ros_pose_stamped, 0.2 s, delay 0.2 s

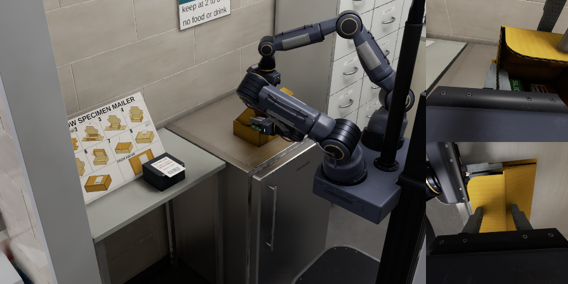R 508 33 192, -1 0 -100, 100 -5 -1, 55. L 516 98 114, 99 -2 -16, -2 -100 3, 2. Base. Camera -597 1487 1122, 59 -61 -53, -73 -69 -2
right_pose: {position: {x: 0.5077, y: 0.0331, z: 0.1918}, orientation: {x: -0.725, y: -0.689, z: 0.002, w: 0.002}}
right_gripper: {position: 0.0546}
left_pose: {position: {x: 0.5162, y: 0.0984, z: 0.1136}, orientation: {x: 0.760, y: 0.001, z: 0.649, w: 0.016}}
left_gripper: {position: 0.0024}
base: {forward: 0.0000, left: 0.0000, turn_left: 0.000}

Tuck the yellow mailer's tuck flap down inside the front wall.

right_pose: {position: {x: 0.5084, y: 0.0316, z: 0.1899}, orientation: {x: -0.726, y: -0.688, z: 0.000, w: 0.000}}
right_gripper: {position: 0.0544}
left_pose: {position: {x: 0.5162, y: 0.0983, z: 0.1141}, orientation: {x: 0.761, y: 0.002, z: 0.648, w: 0.017}}
left_gripper: {position: 0.0224}
base: {forward: 0.0002, left: -0.0001, turn_left: 0.000}
